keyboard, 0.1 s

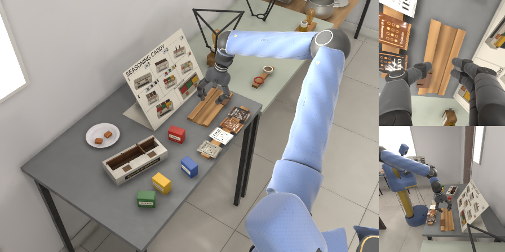R 103 1245 1379, -19 98 5, -93 -19 32, 44, tips 0 -34 177, 15 32 178, -15 32 178. Base. Camera 1333, 0 72 69, 100 0 0

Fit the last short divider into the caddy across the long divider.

> d13 f1 w13 e3
